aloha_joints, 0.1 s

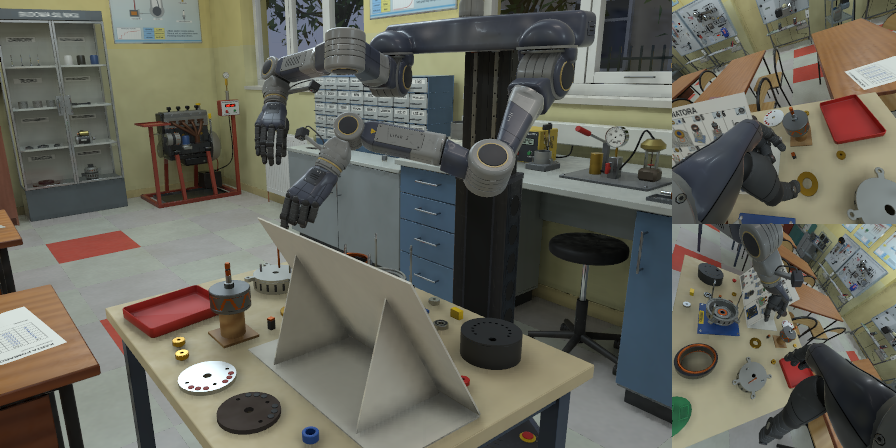R joints -10 103 93 111 -74 -108 -133, 382 -351 1133, 0 0 -100, 82 57 0, 96, tips 15 -12 123, 21 106 124, 4 106 125, -13 107 122, -28 104 102. L joints -7 57 -62 71 18 -75 80, 559 -138 1024, 3 -31 -95, -99 -13 1, 31, tips 14 -15 125, 15 -79 126, 7 -44 74, -10 -40 66, -21 -39 59. Torso joints 698. Base. Camera 1386 669 1360, -74 -62 -28, -63 77 -3
[-0.125, 0.992, -1.076, 1.241, 0.313, -1.316, 1.391, 0.33, 0.014, -0.015, 0.125, 0.015, -0.079, 0.126, 0.007, -0.044, 0.074, -0.010, -0.040, 0.066, -0.021, -0.039, 0.059, -0.181, 1.792, 1.630, 1.946, -1.286, -1.891, -2.313, 1.00, 0.015, -0.012, 0.123, 0.021, 0.106, 0.124, 0.004, 0.106, 0.125, -0.013, 0.107, 0.122, -0.028, 0.104, 0.102, 0.698, 0.000, 0.000, 0.000]

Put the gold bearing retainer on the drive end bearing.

[-0.187, 0.942, -1.087, 1.105, 0.227, -1.206, 1.468, 0.33, 0.015, -0.015, 0.125, 0.015, -0.079, 0.126, 0.007, -0.044, 0.074, -0.010, -0.041, 0.066, -0.021, -0.039, 0.059, -0.181, 1.792, 1.630, 1.946, -1.287, -1.891, -2.313, 1.00, 0.015, -0.012, 0.123, 0.021, 0.106, 0.124, 0.004, 0.106, 0.125, -0.013, 0.107, 0.122, -0.028, 0.104, 0.102, 0.698, 0.000, 0.000, 0.000]
